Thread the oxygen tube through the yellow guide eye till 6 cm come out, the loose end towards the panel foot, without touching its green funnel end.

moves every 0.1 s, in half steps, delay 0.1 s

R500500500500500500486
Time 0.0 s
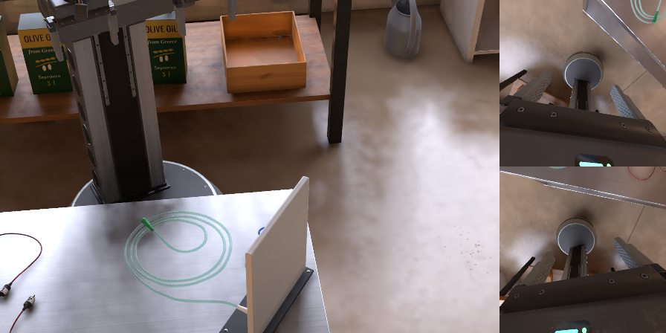C543 R409740602500600500412500453110e352667576 L471743628500600500412500453110e520657665

R504506494500516500500e498492506
R511514483500542500475e497478516
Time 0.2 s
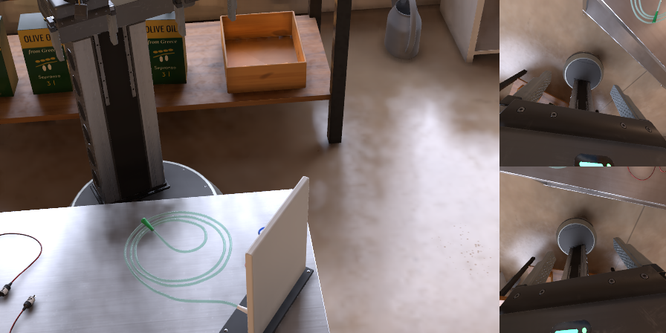C543 R409740602500600500411500453100e352667576 L471743628500600500412500453110e520657665

R519526471500574500500e501468524
R524532461500598500486e511484512
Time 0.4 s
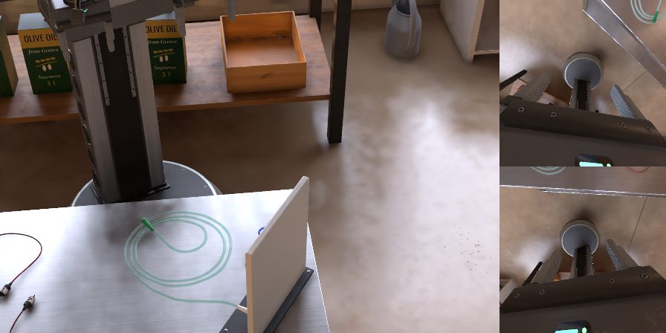C543 R411742600500600500405500470082e352665577 L471743628500600500412500453110e520657665

R526538455500612500500e520508493
R526540453500614500486e523516487
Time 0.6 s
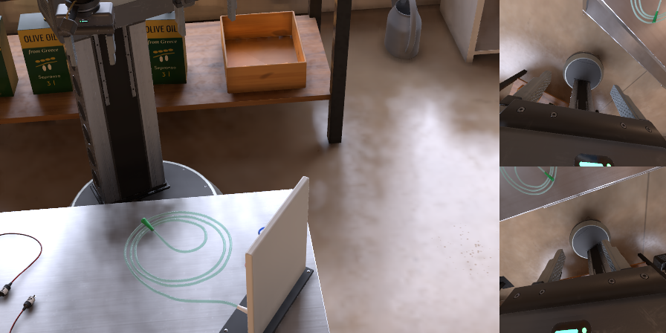C543 R413745596500600500400500506069e353663579 L471743628500600500412500453110e520657665

R528540451500616500500e526512491
R528538453498616500487e528516489
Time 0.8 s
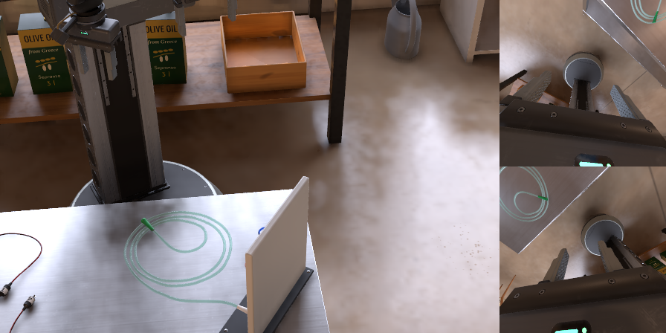C543 R416749591500600500410499544055e356665577 L471743628500600500412500453110e520657665

R528538455498616500500e527526481
R528540455498616500486e527534477
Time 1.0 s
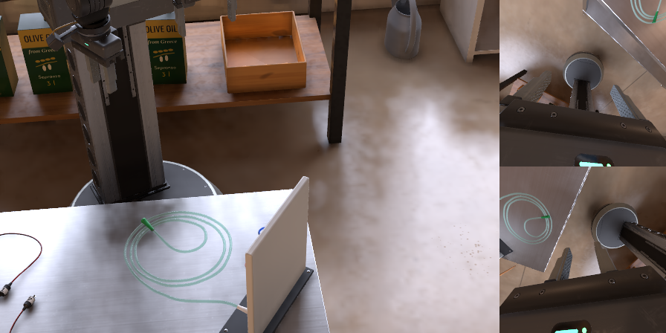C543 R418753586499600500435499576042e359666577 L471743628500600500412500453110e520657665

R528540453498616498500e525536477
R526540451498616500500e525540477
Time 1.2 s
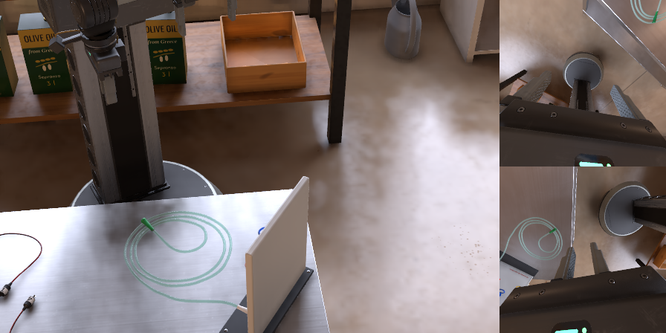C543 R421757582499600500469500595028e362669574 L471743628500600500412500453110e520657665

R526540453500616500500e525540479
R528540455500616500500e527536483
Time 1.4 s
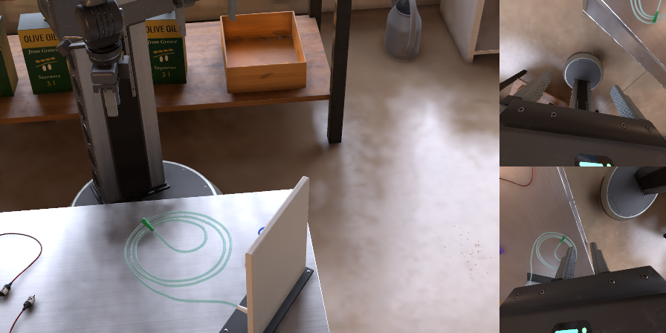C543 R424761577499600500509500600028e364673572 L471743628500600500412500453110e520657665

R528540455498616500500e530522493
R528538453498616500500e530524493
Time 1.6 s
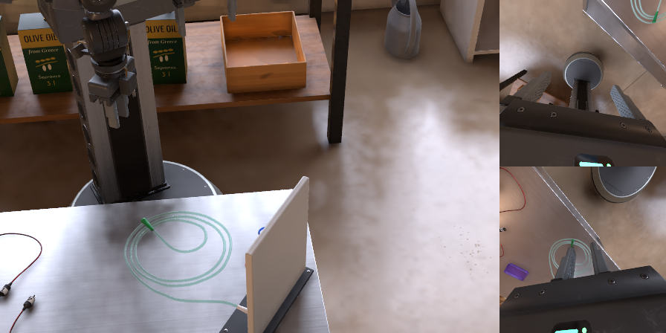C543 R427766571499600501555500583028e369678570 L471743628500600500412500453110e520657665

R528538453498616500500e527534487
R528540453498616500500e527544483
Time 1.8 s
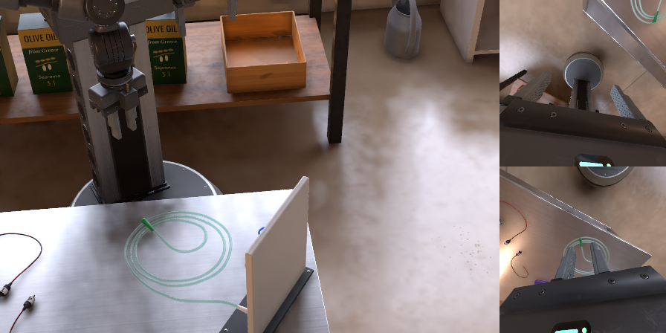C543 R430769568499600501578500563028e370679570 L471743628500600500412500453110e520657665

R526540453498614500500e527546485
R528542455498616500500e530544489
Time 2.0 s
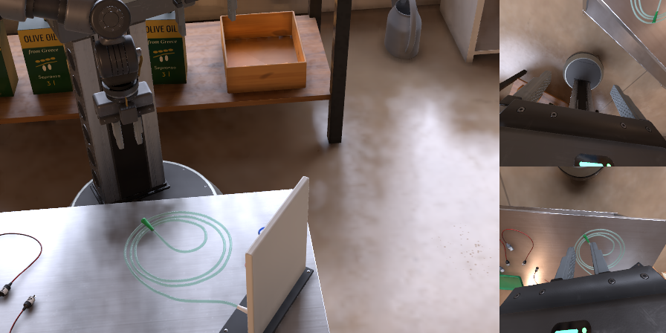C543 R433774562499600500598500518028e375686567 L471743628500600500412500453110e520657665

R528540455500616500500e532534495
R528542455500618500500e534538494
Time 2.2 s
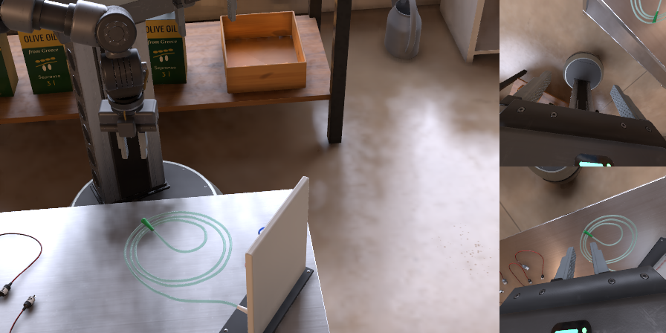C543 R436778557500600501598501478028e378690566 L471743628500600500412500453110e520657665

R526542457498616500500e530544493
R524546459498616500500e530556491
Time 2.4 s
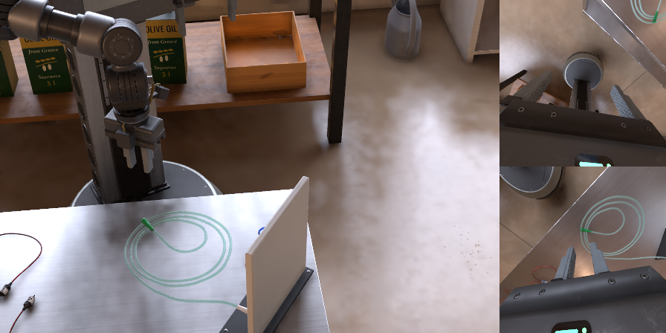C543 R438781554500600501587501450028e380691566 L471743628500600500412500453110e520657665

R522548461498614500500e532548497
R520552461500616500500e534542500
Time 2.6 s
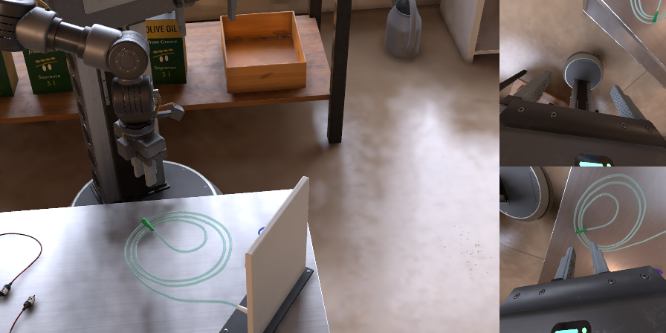C543 R440786550500600500561501420028e383697565 L471743628500600500412500453110e520657665

R521554467498616500500
R519556469498618500500
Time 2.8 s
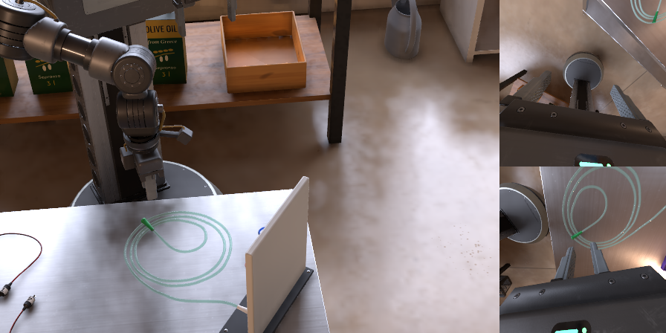C543 R442791546500600501524501403028e386701565 L471743628500600500412500453110e520657665

R515560475498614500500e528560501
R513562477500614500500e522554501
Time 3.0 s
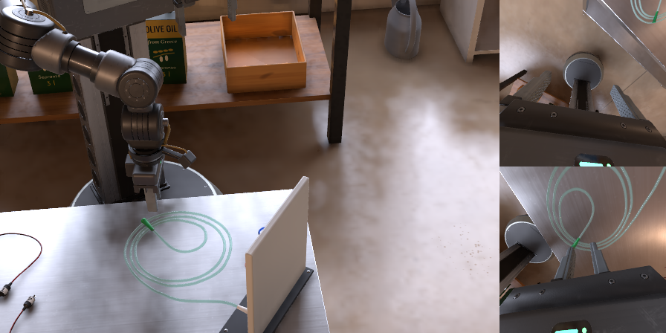C543 R444798542500600500475500403028e391710565 L471743628500600500412500453110e520657665

R509560486500592500500e518550501
R506556492498558500500e514544501
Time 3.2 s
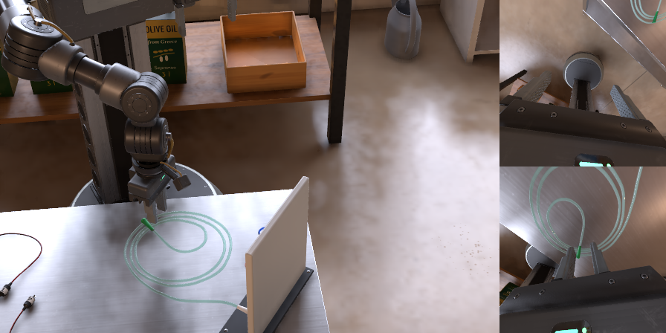C543 R445803541500600501449500414028e392713566 L471743628500600500412500453110e520657665

R502540496498524500500
hold
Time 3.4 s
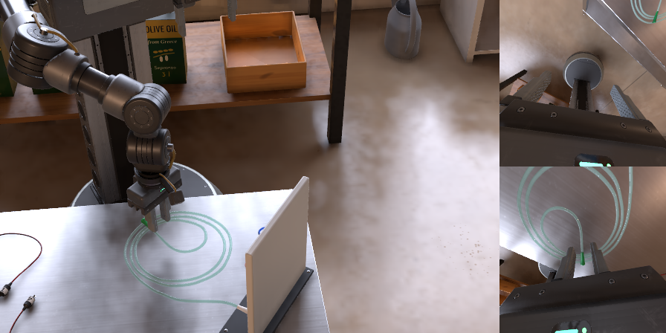C543 R446809540499600500436500423028e394717566 L471743628500600500412500453110e520657665

hold
R500500500
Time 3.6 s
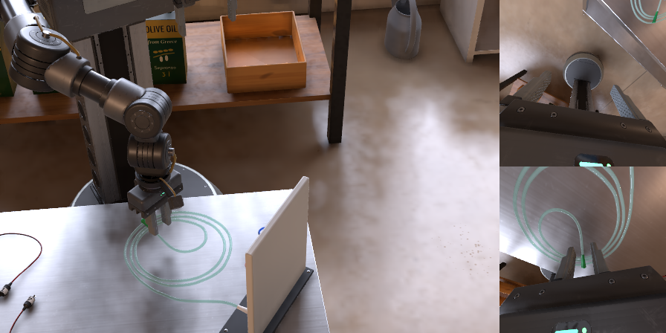C543 R446810540500600500435500424028e394719566 L471743628500600500412500453110e520657665

hold
R502502500
R508512494500502500500
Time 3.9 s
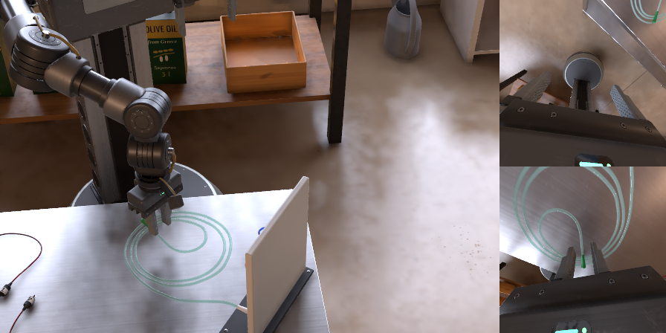C543 R446810540500600500435500424028e395719566 L471743628500600500412500453110e520657665

R514524489
R517534487
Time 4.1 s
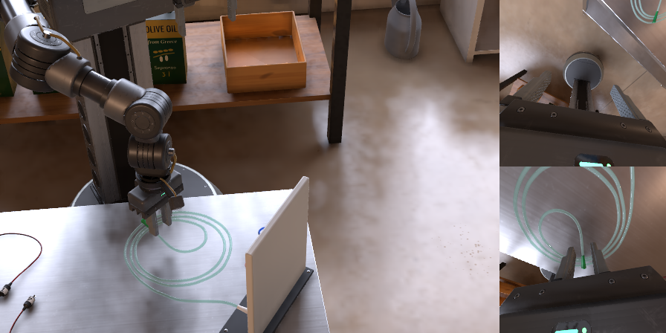C543 R446811540500600500435500424028e395720566 L471743628500600500412500453110e520657665

R517536487
R512538491500502500500
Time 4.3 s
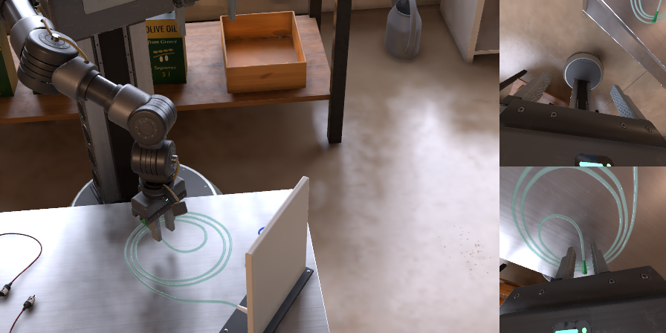C543 R448814538500600500434500425028e399723568 L471743628500600500412500453110e520657665

R508534494
R504526498
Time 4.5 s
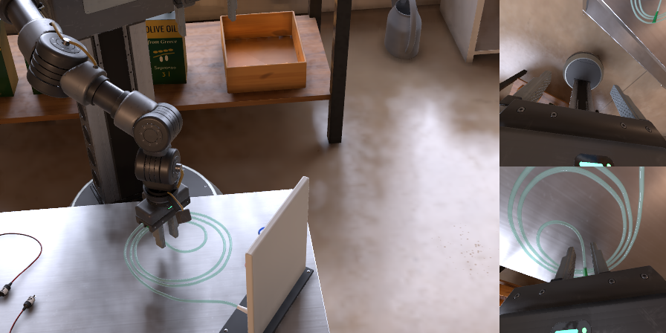C543 R449818537500600500434500425028e402726570 L471743628500600500412500453110e520657665

R500516498
R500508500
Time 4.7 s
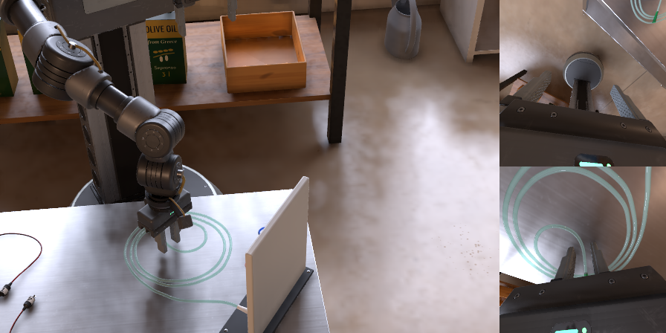C543 R450821537500600500434500425028e404729571 L471743628500600500412500453110e520657665

R500504500
hold
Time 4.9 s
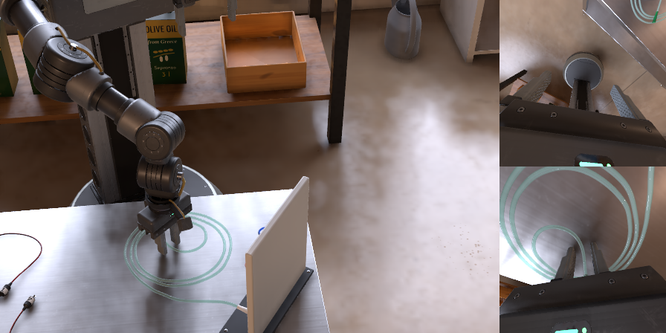C543 R450822537500600500434500425028e404729571 L471743628500600500412500453110e520657665

R500500500500500498472
hold
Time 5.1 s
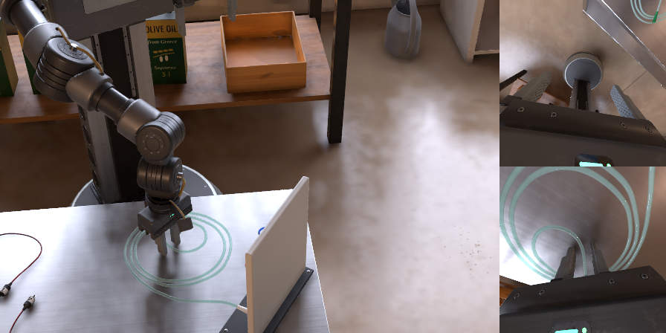C543 R450822537500600500434500425028e404730571 L471743628500600500412500453110e520657665

hold
hold
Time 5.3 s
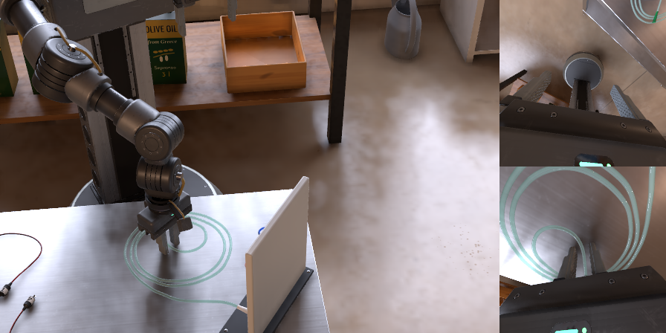C543 R450822537501600500434501425008e403729571 L471743628500600500412500453110e520657665

hold
hold
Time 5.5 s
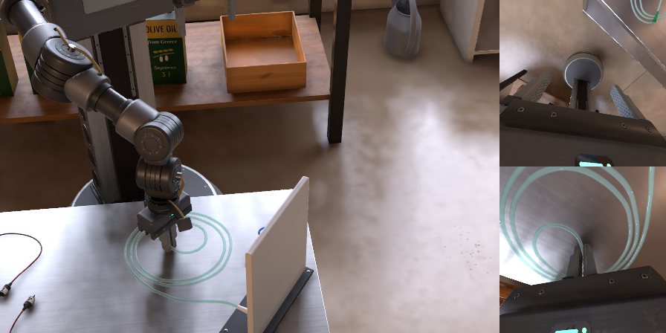C543 R450822537501600500434501425004e403729571 L471743628500600500412500453110e520657665

hold
hold
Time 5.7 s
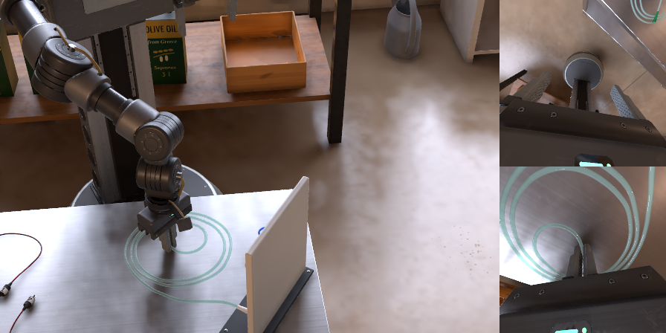C543 R450822537501600500434501425004e403729571 L471743628500600500412500453110e520657665

hold
R504478500
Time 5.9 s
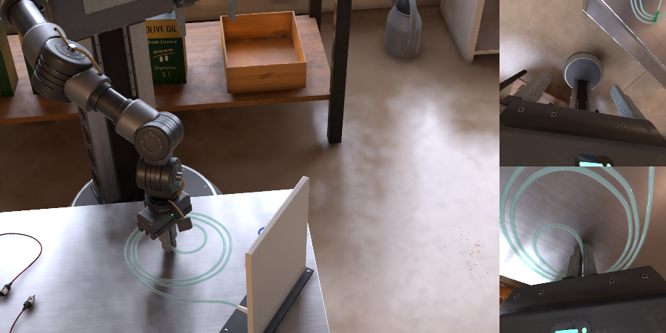C543 R450822537501600500434501425004e403729571 L471743628500600500412500453110e520657665

R510454498498500498500
R516428495489498488500
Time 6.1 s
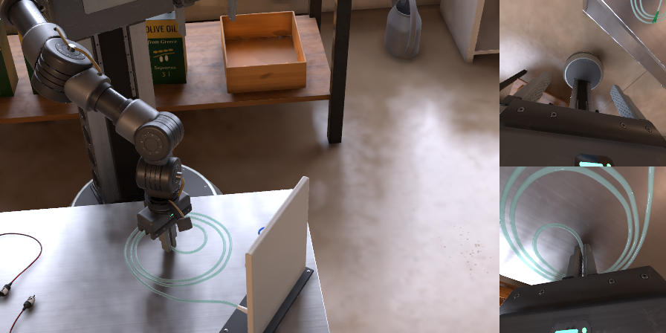C543 R450819537501600500434501425004e403727570 L471743628500600500412500453110e520657665

R520418495481496479500
R524412493475494471500e406436460
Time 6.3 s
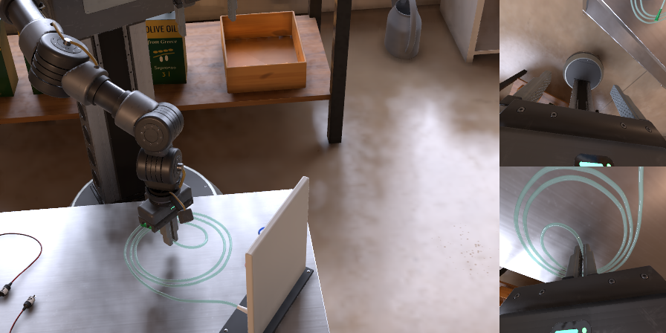C543 R452815537503600498434500425004e400724569 L471743628500600500412500453110e520657665

R524422493475494469500
R526430493475494469500
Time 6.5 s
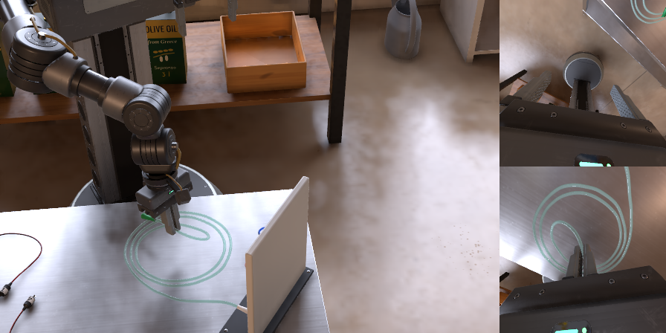C543 R454806536513599489435500424004e391718565 L471743628500600500412500453110e520657665

R530436493475494467500
R532440491475494467500
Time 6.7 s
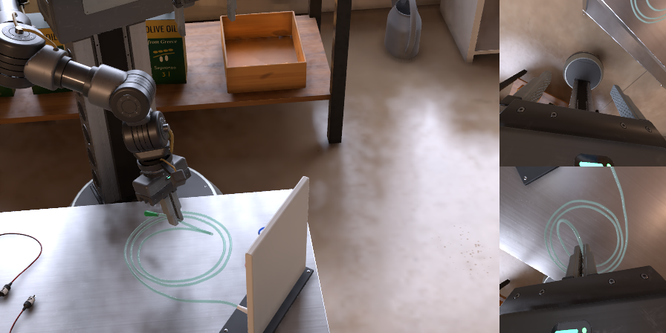C543 R457797535526594479437499422004e380713562 L471742628500600500412500453110e520657665

R532444491477494467500
R534448489477496467500
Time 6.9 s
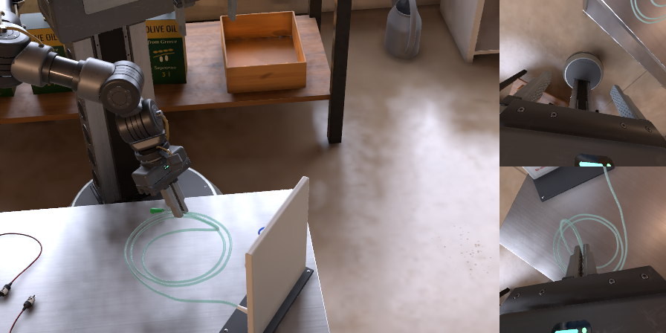C543 R459793534534590473438500421004e377713561 L471743628500600500412500453110e520657665

R534452489477496469500
R538454488477494469500e468508493
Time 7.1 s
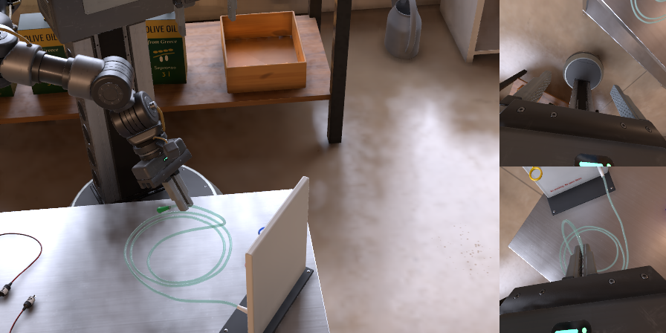C543 R463786533546581465440500420004e371713560 L471743628500600500412500453110e520657665

R542454488477494467500e466514496
R542458488476494465500e472524493
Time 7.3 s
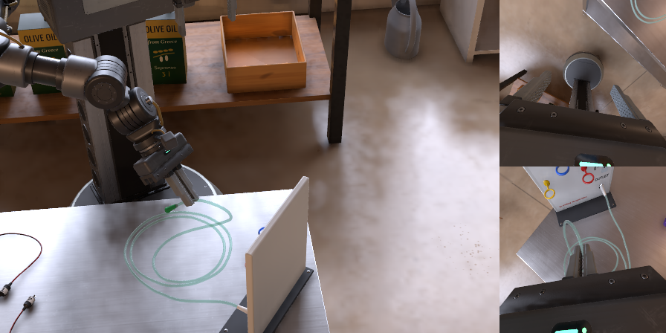C543 R466783532553575461441500419004e369713559 L471743628500600500412500453110e520657665

R542460488476494465500e474532495
R545462484476494465500e484538495
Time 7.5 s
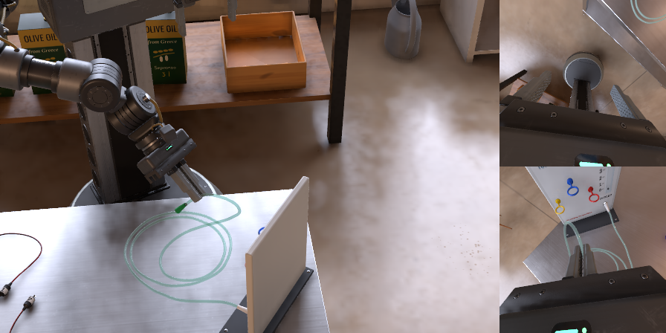C543 R471778531562566457443500418004e367715559 L471743628500600500412500453110e520657665

R549464484476494465500e492542496
R551468484476496465500e502544500
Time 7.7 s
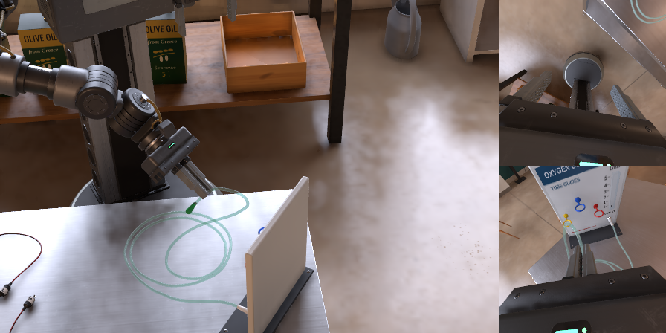C543 R475774529570554453444500417004e365718559 L471743628500600500412500453110e520657665

R553468482476496465500
R557472479478494465500
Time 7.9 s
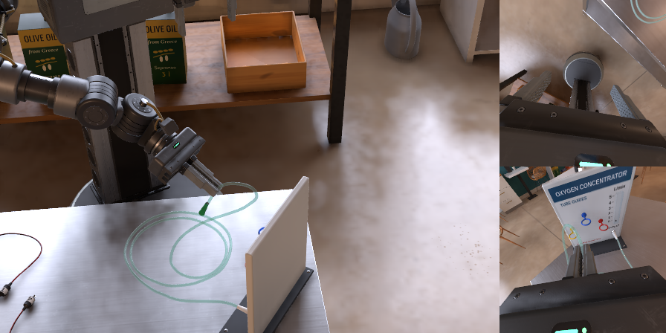C543 R480771528576542451445500416004e365722558 L471742628500600500412500453110e520657665

R563474479478494465500
R571476477478494463500
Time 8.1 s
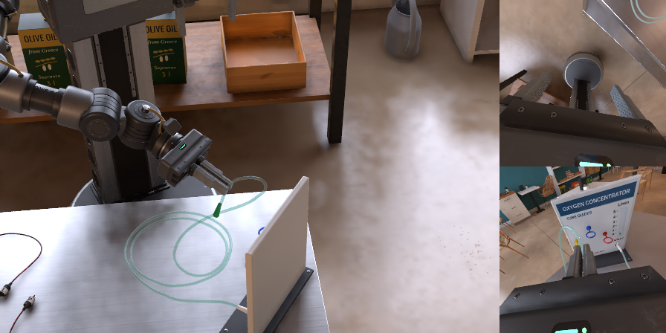C543 R485768526581530449447500415004e367727559 L471743628500600500412500453110e520657665

R575478477478496465500
R573482479481496471500e579554527
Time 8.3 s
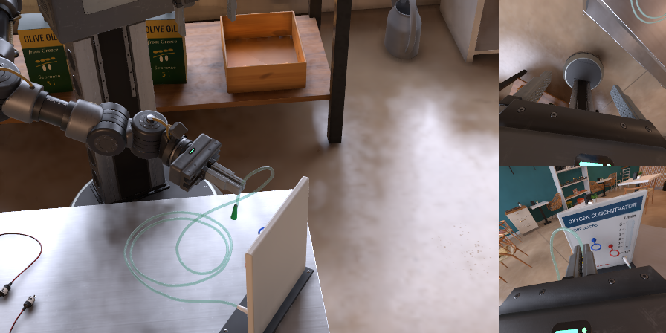C543 R494765523585513449449500414004e376737561 L471743628500600500412500453110e520657665

R567488481485498477500e579542531
R553492486491498486500
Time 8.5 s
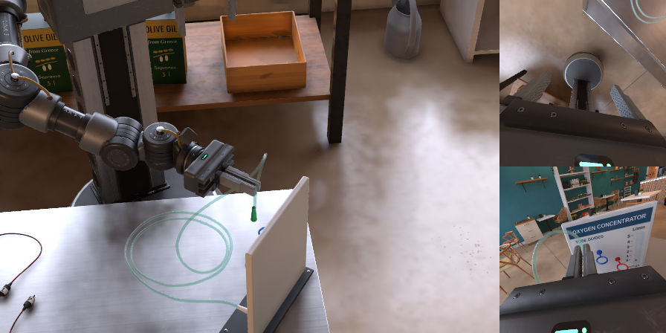C543 R501763520586502450450500414004e383741564 L471743628500600500412500453110e520657665

R540496488
R522496493
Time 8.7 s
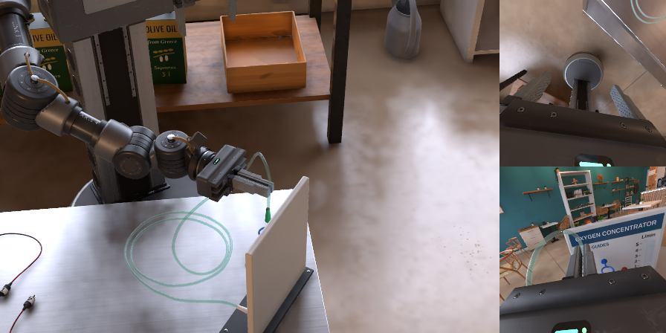C543 R505763519587497450450500413004e387742565 L471743628500600500412500453110e520657665

hold
hold
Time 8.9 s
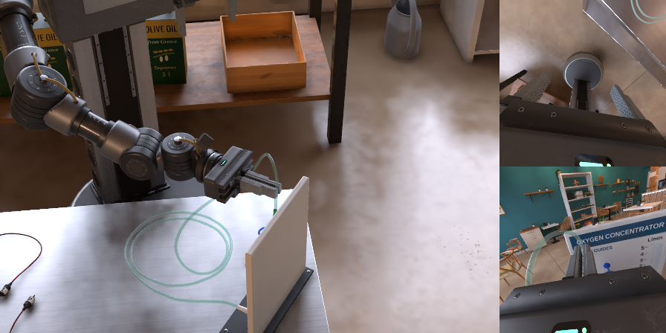C543 R508763518587497450450500413004e390743567 L471743628500600500412500453110e520657665

hold
hold
